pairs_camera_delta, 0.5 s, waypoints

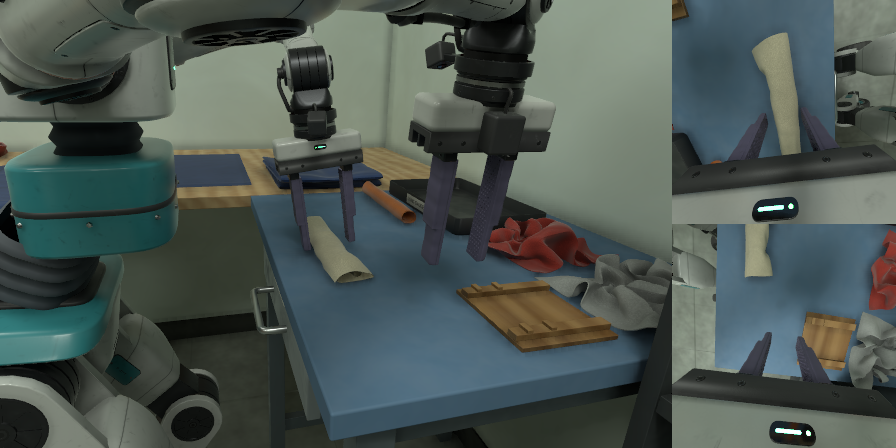R 132 28 493, -7 90 44, 97 -5 25, 46. L -13 21 718, 11 93 34, -96 18 -21, 62. Base. Camera 1087, 3 -95 -31

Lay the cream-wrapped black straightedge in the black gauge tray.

R: position x=+0 y=+0 z=+0 rotation rx=+0.3 ry=+0.1 rz=+0.0 | L: position x=+0 y=+0 z=+0 rotation rx=-0.1 ry=+0.0 rz=+0.0 grip=-4 | base forward=+0 left=+0 turn_left=+0.0
